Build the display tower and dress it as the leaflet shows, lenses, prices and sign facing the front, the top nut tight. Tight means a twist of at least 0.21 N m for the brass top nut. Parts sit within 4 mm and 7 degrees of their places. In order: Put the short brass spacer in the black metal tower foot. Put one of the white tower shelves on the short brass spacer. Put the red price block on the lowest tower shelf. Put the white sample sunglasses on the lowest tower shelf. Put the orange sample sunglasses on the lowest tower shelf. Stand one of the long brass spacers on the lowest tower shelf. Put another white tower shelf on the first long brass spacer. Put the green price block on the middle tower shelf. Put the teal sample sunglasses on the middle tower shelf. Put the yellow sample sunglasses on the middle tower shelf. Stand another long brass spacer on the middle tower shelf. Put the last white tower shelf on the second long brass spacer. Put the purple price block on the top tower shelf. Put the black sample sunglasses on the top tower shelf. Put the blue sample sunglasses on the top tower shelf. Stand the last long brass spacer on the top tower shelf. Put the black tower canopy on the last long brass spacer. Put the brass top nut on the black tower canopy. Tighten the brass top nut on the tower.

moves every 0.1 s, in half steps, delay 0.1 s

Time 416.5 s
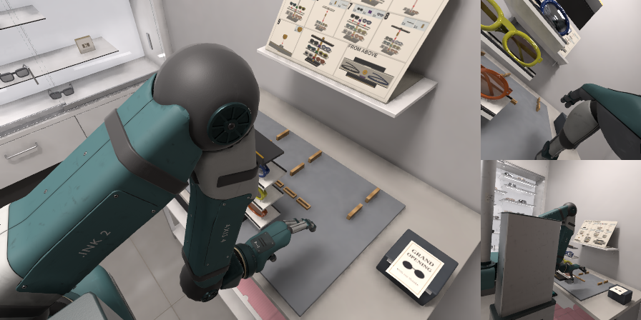C546 R522649330553579529570439538096t515488623i522606624m504605626e488537308

R513492494
hold
hold
hold
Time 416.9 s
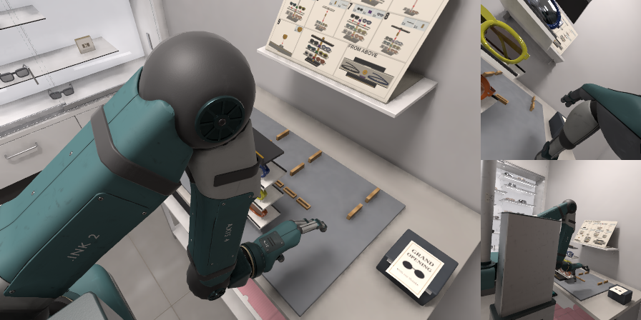C546 R525646329554580528571439536096t515488623i521606624m504606625e487534305

hold
hold
R502500499500500500500
hold
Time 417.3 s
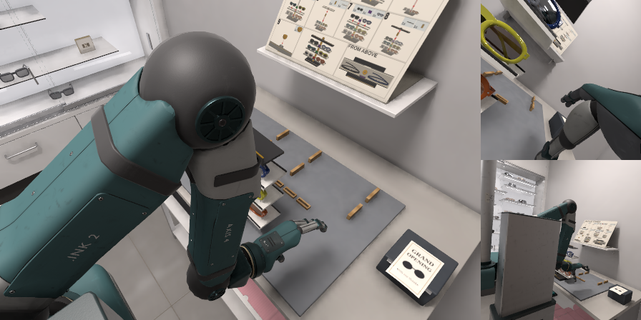C546 R525646329554580528571439536096t515488623i521606624m504606625e487534305

hold
hold
hold
hold
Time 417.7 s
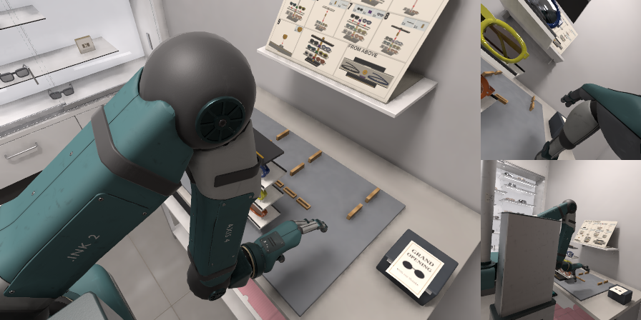C546 R526647329554580527571439536096t515488623i521606624m504606625e487534305

done
